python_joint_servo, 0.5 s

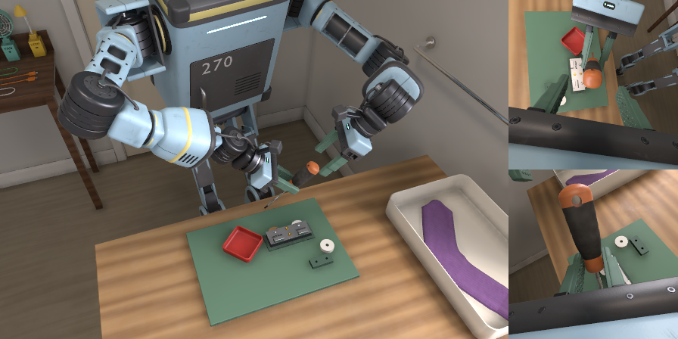R joints 118 32 -131 119 14 -21 -97, 451 -27 188, 38 66 -65, 87 -50 1, 26. L joints 84 21 -58 81 -81 94 -63, 484 32 276, -30 -51 -80, -87 49 1, 70. Torso joints 481. Base. Camera 993 -451 942, -61 35 -72, 51 86 -1
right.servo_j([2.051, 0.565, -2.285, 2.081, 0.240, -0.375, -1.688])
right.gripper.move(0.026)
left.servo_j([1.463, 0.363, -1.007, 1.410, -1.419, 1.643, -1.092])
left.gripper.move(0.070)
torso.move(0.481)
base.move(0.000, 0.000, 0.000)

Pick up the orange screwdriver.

right.servo_j([2.051, 0.566, -2.284, 2.083, 0.241, -0.377, -1.687])
right.gripper.move(0.000)
left.servo_j([1.396, 0.338, -1.043, 1.434, -1.466, 1.565, -1.033])
left.gripper.move(0.050)
